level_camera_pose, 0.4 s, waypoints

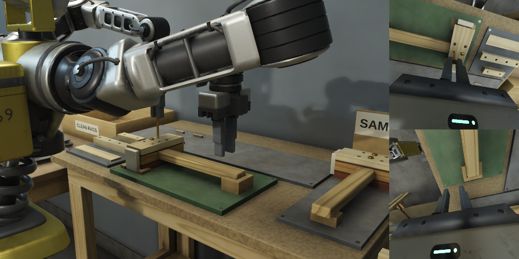R 60 236 739, 0 100 0, 68 0 73, 24. L -99 207 960, 0 100 0, -75 0 67, 10. Base. Camera 1220, 0 26 97, 100 1 0
R515559435500600500568500573024 L475552490500600500425500567010 B500500500

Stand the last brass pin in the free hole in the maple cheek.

L476554490500600500425500567000
